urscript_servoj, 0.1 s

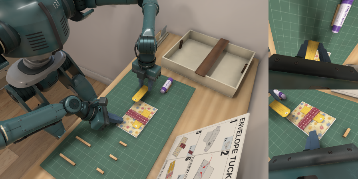R joints 80 45 -110 121 -158 38 64, 457 -51 26, 55 53 -65, 71 -70 3, 0. L joints 93 35 -101 99 -91 79 -28, 468 136 61, 3 0 -100, 100 -4 3, 33. Torso joints 337. Base. Camera 727 -378 665, -36 57 -74, 85 53 0
servoj([1.3932, 0.7881, -1.9151, 2.1052, -2.7661, 0.6556, 1.1151]) # right
rq_move(255) # right
servoj([1.6200, 0.6157, -1.7712, 1.7353, -1.5824, 1.3828, -0.4958]) # left
rq_move(179) # left
set_torso([0.337])
set_base([0.000, 0.000, 0.0000])

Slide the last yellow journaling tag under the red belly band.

servoj([1.3926, 0.7851, -1.9189, 2.1016, -2.7613, 0.6564, 1.1139]) # right
servoj([1.5965, 0.5685, -1.7708, 1.6439, -1.5909, 1.3681, -0.5426]) # left
rq_move(184) # left
set_base([0.000, 0.000, 0.0001])
